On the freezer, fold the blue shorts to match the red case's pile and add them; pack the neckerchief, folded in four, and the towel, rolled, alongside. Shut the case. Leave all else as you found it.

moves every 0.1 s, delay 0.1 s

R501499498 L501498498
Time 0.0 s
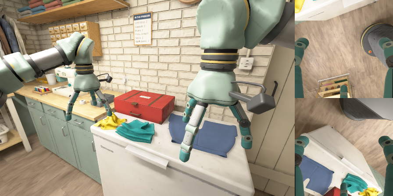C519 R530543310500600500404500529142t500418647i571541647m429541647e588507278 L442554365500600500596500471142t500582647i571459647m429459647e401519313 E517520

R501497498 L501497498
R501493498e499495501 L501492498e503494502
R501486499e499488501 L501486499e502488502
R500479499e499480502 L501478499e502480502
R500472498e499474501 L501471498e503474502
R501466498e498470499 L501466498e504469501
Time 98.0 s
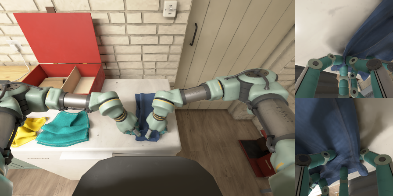C547 R504645324486599500537505407033t500475645i521512644m479512644e579564321 L484642323536593500531488594003t500510644i509496644m493496643e396570310 E500548

Ri499499500m502499500 Lt500480488
Rt500500501i501501501m498501501
Rt500497501i504503502m495503502
Rt500494502i507504503m492505503 Lt500480487
Rt500493502i507504503m492505503
Rt500494502i506503502m492505503
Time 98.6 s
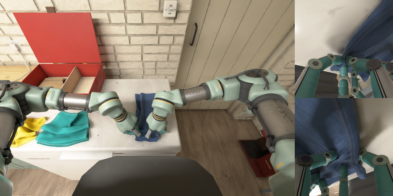C547 R504645324486599500537505407031t500475645i520512645m481511644e579564321 L484642323536593500531488594003t500509644i509496644m493495643e396570310 E500548

Rt500495501
Rt500501500i499500501m501500501
Rt500507498i494497498m507496498
R500501499t500511497i489493496m512493496
Rt500511496i487492494m513493494
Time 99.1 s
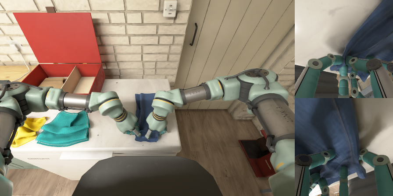C547 R504644324486599500537505407033t500474646i520512645m479512645e579564321 L484642323536593500531488594003t500509644i509496644m493495643e396570310 E500548

Rt500509497i489493495m512494495
Rt500502500i498499500m502499500
Ri501501502m499501502
hold
Rt500503500i497499500m503499500
Rt500506499i493497497m506497498
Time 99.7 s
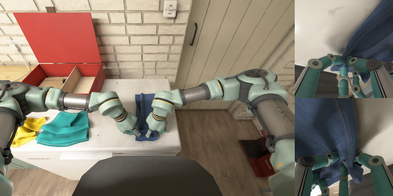C547 R504645324486599500537505407017t500481644i513507644m487507643e579564321 L484642323536593500531488594003t500509644i509496644m493495643e396570310 E500548

R500500499t500511496i487493493m512493494
Rt500515493i482490489m517490489
Rt500517491i480489486m521488486
R500500499t500518490i478489484m522488484
Rt500518490i478489484m522488484
Rt500518489m522488484
Rt500518489i477488483
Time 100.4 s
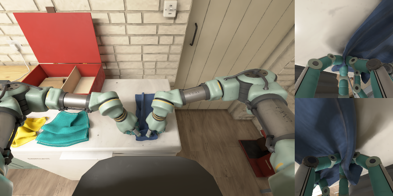C547 R504645324486599500537505407005t500488643i509503642m491505642e579564321 L484642323536593500531488594003t500509644i509496644m493495643e396570311 E500548

hold
R500501499t500519489
hold
hold
R500501498
hold
Rm523487483
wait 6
R500499499 L500498500
R501496500500500501500 L500495501500500502500
R502492501 L500492502500500503500
R504487502500501502500 L501489502500500504500
R505482503t500517490i478490485m520489485 L501487503500500505500
R506479504500502502500t500511495i485494492m514493492e511487498 L501485503500500506500
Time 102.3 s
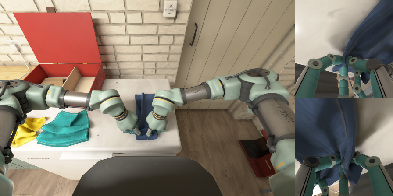C547 R504643325485599500537506407005t500488643i509503642m492504642e580563321 L484640323533594500532489594003t500509644i509496644m493495643e398568312 E500548

R506478505500502502500t500506498i491497497m507496497e511486498 L501484504500500507500
R506479505500502502500t500508496i489496495m509495495e510486498 L500484504500500507500
R505481504500501502500t500512494i485494491m514493492 L500486504500500506500
R504484503500501502500t500515492i482492488m518491489 L500488503500500505500
R503488502t500517491i480490486m521490486 L499492501
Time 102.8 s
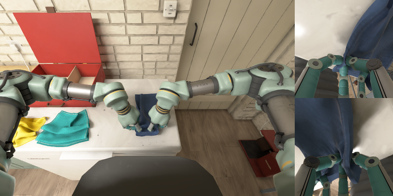C547 R506635327482598500535507406006t500487644i509503643m490504643e584558320 L484634325525597500533491594003t500509644i509496644m492495643e402561315 E500548

Rt500519489i477488483m523488483
Rt500521487i474487480m526487480 Li474514479
L498499499500500501500
Rt500522486 L498499499
R503499499
R503498500 L498498499
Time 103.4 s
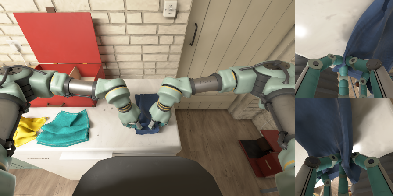C547 R506632327480598500534507406004t500488645i508503643m491503643e585557320 L485632326523597500533492594003t500509644i509496644m492495644e404559316 E500548

R502491504 L499491504
R502484510 L499484510
R501478516 L499478516501500500500
R501476519 L499476519
R501476522501500500500 L499477521
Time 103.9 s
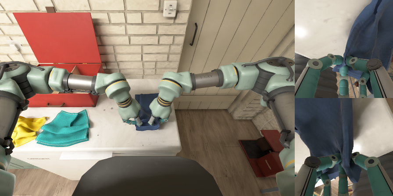C547 R506628331480598500534507406004t500488645i508503643m491503643e585554320 L485627330523597501533492594003t500509644i509496644m492495644e404556317 E500548

R501477524 L499478524501500500500
R500479526 L499479526
R500481528501501500500 L499481528501500500500
R500483529e494494502 L500482529e508486504
R500485530e491493503 L500485530501500500500
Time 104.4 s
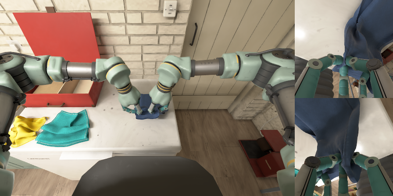C547 R506619342480598501534508406004t500488645i508503643m491503643e584548321 L485619340523597501533491594003t500509644i509496644m492495643e405551317 E500548

R500487531501500500500e488492504 L500486531
R500489532 L499490532501500500500
R500491533502500501500 L499491533
R500493533 L499493533502500500500
R500496533 L500496533
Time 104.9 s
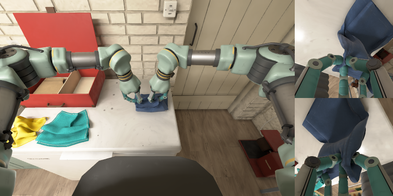C547 R506615355479598502534509406004t500488645i508503643m491503643e580546322 L484615354523597502533490594003t500509644i509496644m492495643e409547319 E500548

R500498533 L500498533
R500501532501500500500 L500501532
R500503531t500519488i476488482m523488483 L499503532
R500505530502500500500t500513493i483492489m516492490 L499505530501500500500
R500507529t500508496i489496495m510496495 L499507529
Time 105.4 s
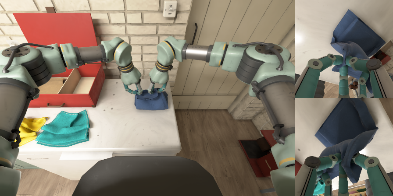C547 R505616369479598503534510406004t500488645i509503643m491503643e574547323 L484616368523597503533489594003t500509644i509496644m492495643e416548321 E500548

R500509528t500510495i488495493m512495493 L500509527502500499500
R500511527501500501500t500509496i489495494m511496494 L500511527
R500514525 L500513525
R500515523m511495494 L499515523
R501517520502500500500i488495493 L499518521501499500500
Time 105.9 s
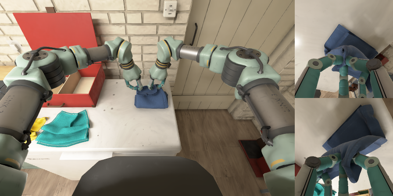C547 R505621381478598504534511406005t500488645i509503644m491504644e565551325 L484621379524597504533488594003t500509644i509496644m492495643e423551323 E500548

R500518518 L500519519502499500500
R501520516 L500520516
R500521513 L500521513
R500523510502501501500 L499522511
R500524508 L500524508501500500500
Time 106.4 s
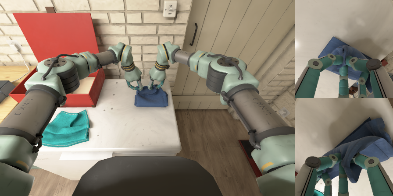C547 R505629388478597505534512407005t500488645i509503644m491504644e556557326 L484629387524597505532487594003t500509644i509496644m492495643e432558324 E500548

R501524505 L500524505
R501523502 L500524502502500500500
R500516500501500500500 L500516500
hold
R500501497 L499501498
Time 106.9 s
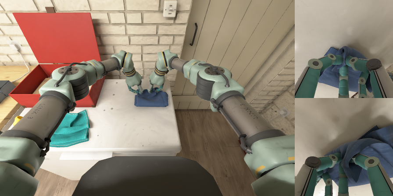C547 R505639391477597506533514407005t500488645i509503644m491504644e549565325 L484639390524597507532485594003t500509644i509496644m492495643e438565324 E500548

hold
hold
hold
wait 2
R501498495 L499498496
hold
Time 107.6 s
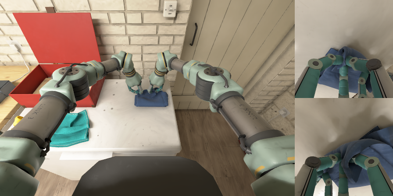C547 R505639391477597507533514407005t500488645i509503644m491504644e549565325 L484639390524597507532485594003t500509644i509496644m492495643e438565324 E500548

R502497495
hold
hold
hold
R501493496 L500493496
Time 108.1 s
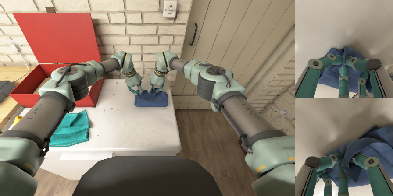C547 R505639391477597507533514407005t500488645i509503644m491504644e550565325 L484639390524597507532485594003t500509644i509496644m492495643e437565324 E500548

R501487494499500500500 L500487495499500500500
R501479492498500500500 L500479493498500500500
R501473489 L500473490497500500500
R501469486497499500500 L500469487497501500500
R501468484497499500500 L499467485497501501500
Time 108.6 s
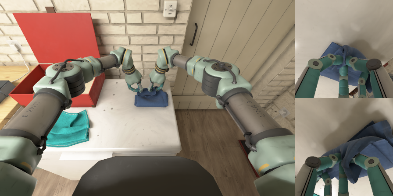C547 R505633389477597505533513406005t500488645i509503644m491504644e553562325 L484633388524597505532487594003t500509644i509496644m492495643e435562324 E500548

R500468482496499500500 L499467484497501500500
R500468482496500500500 L499468482496500500500
R501469480495500500500 L499469480496500500500
R501469479495500500500 L500469479495500500500
R501470476494499500500 L500470476494501500500
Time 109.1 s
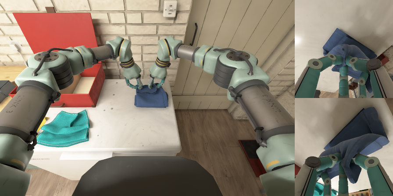C547 R505620382477597500533507406005t500488645i509503644m491504644e560553326 L484620381524597500533492594003t500509644i509496644m492495643e429553324 E500548

R501471474494499500500 L500471474494501500500
R501475472494499500500t500512493i485493491m515493491 L500475472493501500500
R501480470493499500500t500510495i488495493m512495494 L500480470493501500500
R500486468492499500500t500511494i486494492m513494492 L500486468492501500500
R500491467491499500500t500513493i483492490m516492490 L500491467492501500500
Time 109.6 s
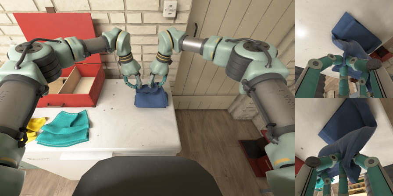C547 R505610372477597491535499406005t500488645i509503644m491504644e566545325 L484610371524597491534500594003t500509644i509496644m492495643e423546323 E500548

R500495465491499500500t500512494i485493491m515493491 L499495465491501500500
R500498464491499500500t500511494i486494492m513494492 L499498465491501500500
R501504464491499500500t500510495i488495493m511495493 L499504464491501500500
R501510465492499500500t500511494i486494492m513494492 L500511465492501500500
R501516473493499500500t500513493i483492490m516492490 L500517473493501500500
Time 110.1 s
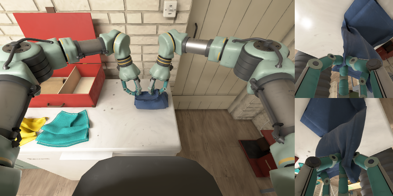C547 R505610358477595479536488407005t500488645i509504644m491504644e571544324 L484610357524595479535511593003t500509644i509496644m492495643e418545322 E500548

R500519484494499500500t500511494i486494492m513494492 L500520484494501500500
R500521501t500513493i483492489m516492490 L500520502
R500520517t500516491i480490486m519491487 L500520517
R500520526t500515492i481491488m518491489 L500520526
R501520529t500509495i488494493m512495494 L500520528
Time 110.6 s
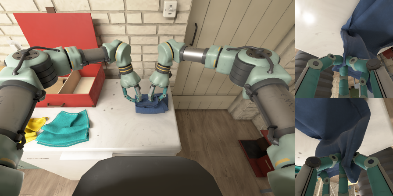C547 R505618356478593472537482409004t500488645i509503644m491504644e571550324 L484618355524593473536517592003t500509644i509496644m492495643e419550322 E500548

R501521527t500511495i486493492m513494493 L500522527
R501523525t500510495i487494493m512495493 L500522525
R500524522 L500524523
R500525519m512494493 L499525520
R500525516 L499526516
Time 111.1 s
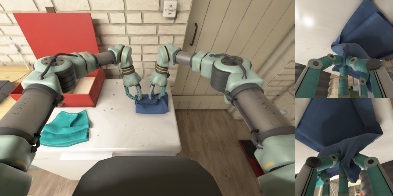C547 R505628367478593472537481409005t500488646i509504645m491504645e558556326 L484628367524593472536518592003t500509644i509496644m492495643e430557324 E500548

R501525513 L499525512
R501522508 L500521508
R501517504 L500517505
R501510500 L500510501
hold
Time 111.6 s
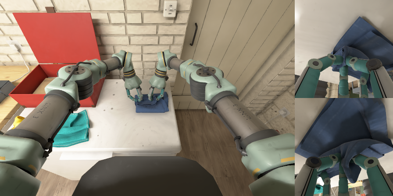C547 R505638373477593472537482409005t500488646i509504645m491504645e544565324 L484638372524593473536518592003t500509644i509496644m492495643e442564324 E500548

hold
hold
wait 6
Rt500509495i489495493m511495494 L499498496t500482489i476513482m523513482
Rt500500498i497500498m502500498 Lt500494495i488506492m510506492
Rt500490500i509507501m491506501 Lt500510501i505496501m493496501
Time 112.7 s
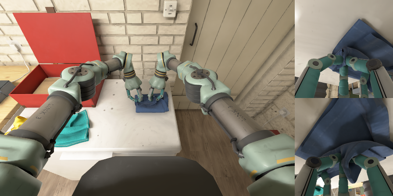C547 R505639374478593472537482409005t500488646i509504645m491504645e540567324 L484639372524593473536517592003t500509644i509496644m492495644e443565324 E500548

Rt500486501i513509502m487509502 Lt500516503i513491503m485492503
Rt500486502i514509502m486509502 Lt500517503i515490503m484490504
Rt500493501i509505501m492506501 Lt500511502i511493502
Rt500498500i503502500m497502500 Lt500503501i504497501m495497501
Rt500501500 Lm499500500
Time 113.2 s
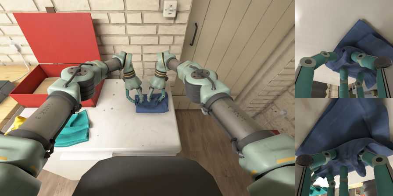C547 R505639374478593472537482409036t500473647i522513647m477513646e540567324 L484639372524593473536517592036t500527647i522487646m478487647e443565324 E500548

Lt500499500i499500500
hold
R502497495 L499498496m501500500
R503496495 L499497496
R504496495 L498497496
R504496494 L498496496
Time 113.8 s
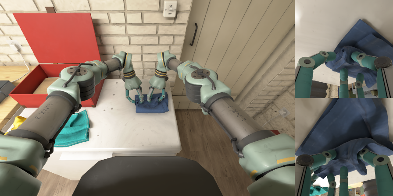C547 R505638374478593472537482409036t500474647i523513646m477513646e540567324 L484638372524593473536517592037t500526647i523486647m477487647e443565324 E500548

R504496494
R505496494 L497496497
R506494496501500500500 L497494497
R507489497503500500500 L496488498502500501500
R509483497505500499500 L495482498504500502500
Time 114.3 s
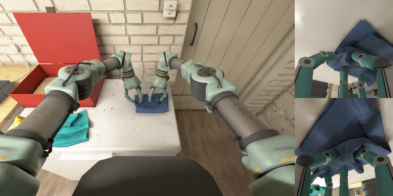C547 R507638373478594473537482409036t500474647i523513646m477513646e544565324 L483637372524593473536517592036t500526647i523486647m477487647e441564324 E500548

R513476497507501499500 L494475499507500503500
R516473496508501498500t500499500 L491472498509499503500t500501500i501500500m499499500
R520472496508502498500 L490472497510497503500
R523474494508502498500t500498500i501501500m499501500 L487475494511496504500t500504500i503498500m497498500
R525475492507503498500 L486478491511494504500t500503500
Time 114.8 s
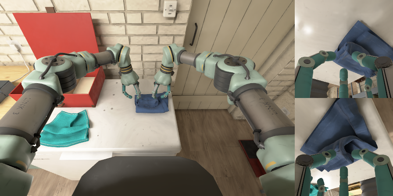C547 R513629373480596483535491407037t500473647i523513646m477513646e561557325 L479628373520597484534509594038t500527647i523486647m477486647e430556324 E500548

R527476490506503498500t500498500i502501500m498501500 L485479488511494504500t500505500i505498500m496498500
R529478488505504497500 L484481484511493504500
R531480486505504497500t500498500i502501500m498501500 L483483481511493504500t500505500i505498500m495498500
R532482483505504497500 L481485477511493504500t500503500i503498500
R533484481505503498500t500498500i502501500m498501500 L481488474511493504500t500504500i504497500m496498500
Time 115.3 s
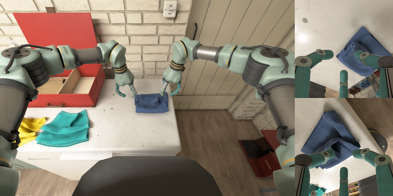C547 R525620370483598492530498405042t500471647i525514646m475515646e578548322 L473621368515599501525495597050t500534647i529484647m472484647e414548321 E500548

R533486480505503498500t500499500 L481490472510494504500m497498500
R531490480504502498500t500499500 L482494472509494503500t500503500i503498500m497498500
R527493482503502498500 L485495476508495503500
R520496486502502498500 L488498481
L493498489503498501500
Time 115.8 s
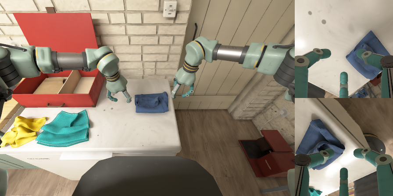C547 R537616363485599499527503404045t500469647i526515647m473515646e595544316 L465618359509598516517483597060t500538647i533481647m467481647e401544315 E500548

hold
L499499498
hold
hold
hold
hold
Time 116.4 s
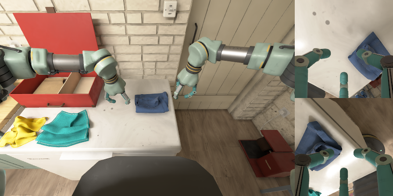C547 R539615362486599500526503403045t500469647i527515647m473515646e597543314 L464618357509598518516481597060t500538647i533481647m467481647e399543314 E500548

L500499499
R499498500 L500499501
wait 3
R500499499
hold
L501499498
L507499497502499500500
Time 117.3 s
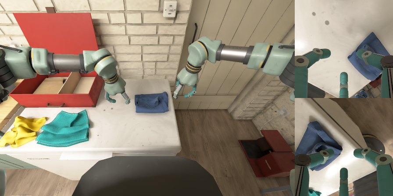C547 R539615363486599500526503403045t500469647i527515647m473515646e597543314 L464618357509598517516481597060t500538647i533481647m467481647e399543314 E500548

L515499495505499500500t500501500i501499500m499499500
L526500493509497500500
L535501492513496500500t500502500m498499500
L542503491516495500500i501499500
L544505491517494500500t500502500i502499500m498499500
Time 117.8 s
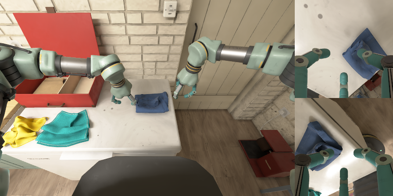C547 R539615363486599500526503403045t500469647i527515647m473515646e597543314 L473618356507596528513471595063t500539647i534480647m466480647e403544316 E500548

L542507492518493500500
L539509493519493500500t500502500i502499500
L534510495519493500500m499499500
L529512495519494500500t500502500i502499500m498499500e545510512
Re498503501 L525514496518494500500e552494510
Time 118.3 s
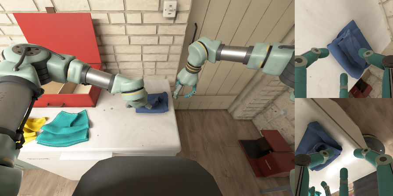C547 R539615363486599500526503403045t500469647i527515647m473515646e597543314 L489622354503585552505448585067t500542647i536479647m464479647e419547323 E500548

L520515496517495500500e563474507
L514520499512496500500e562473503
L509523502507498500500e547485501
L505525505e532500500
L502523504e521507500
